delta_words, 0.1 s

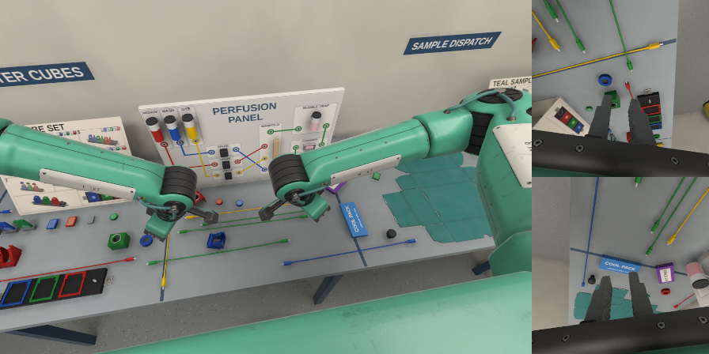R 129 559 338, 41 89 19, -58 10 81, 22. L -264 576 288, -44 90 2, -27 -11 -96, 22. Base. Camera 761, 0 78 63, 100 0 0

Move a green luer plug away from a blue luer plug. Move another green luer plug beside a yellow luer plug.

R left 24 down 27 away 1 tipaway 2 cw 6 tipright 1 L left 24 down 23 near 7 tipaway 1 ccw 6 tipleft 2 B500500500
